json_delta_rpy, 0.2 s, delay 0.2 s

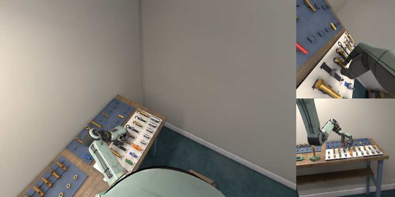R 429 273 54, -6 -33 -94, 97 -25 3, 3, tips 20 39 149, 21 70 150, 8 52 90, -13 49 79. Base. Camera 101 19 911, 63 18 -75, 27 -96 0

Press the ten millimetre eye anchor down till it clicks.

{"arm": {"position": {"x": 8.7, "y": 28.1, "z": 20.0}, "rotation": {"roll": 3.7, "pitch": -1.4, "yaw": -0.4}, "grip": 0.12, "thumb": {"thumb_x": -0.4, "thumb_y": -4.8, "thumb_z": 0.0}, "index": {"index_x": -0.8, "index_y": -0.4, "index_z": -1.4}}}
